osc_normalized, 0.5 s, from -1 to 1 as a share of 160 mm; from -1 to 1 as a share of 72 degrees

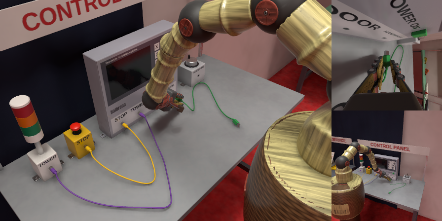R 562 -485 909, -12 -81 -57, -25 -53 81, 19. Base. Camera 222 556 1735, 28 -72 -63, -94 -35 -2

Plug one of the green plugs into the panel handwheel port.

[0.085, -0.034, -0.034, 0.000, 0.005, 0.005, 1.00, 0.000, 0.000, 0.000]
